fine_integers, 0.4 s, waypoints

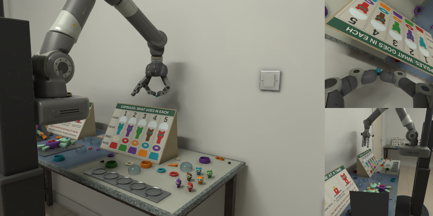R 616 16 303, 12 13 -98, -50 86 5, 5, tips 0 -16 158, 30 116 164, 0 12 160, -30 116 164. Base. Camera -376 -929 441, 73 67 -15, 67 -74 1
61601,1598,30264,-7747,28880,1382,487,0,-1622,15765,3034,11608,16372,0,1195,15988,-3034,11587,16386,0,0,0

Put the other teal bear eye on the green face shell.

51005,11717,26723,-7967,28918,1378,99,0,-1436,15670,3034,11584,16389,0,1060,15925,-3034,11594,16379,-2,1,1
